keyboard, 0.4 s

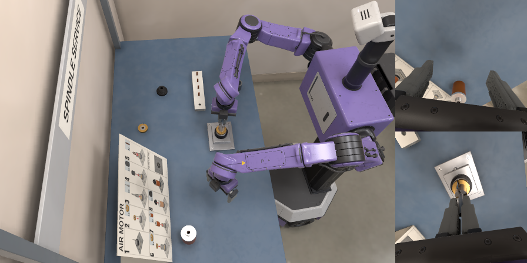R 103 1201 698, 0 100 0, 99 0 -13, 9. L 83 1160 393, 0 100 0, 67 0 -75, 94. Base. Camera 1354, 0 88 47, 100 0 0

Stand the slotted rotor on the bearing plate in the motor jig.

R> f1 w1 z25
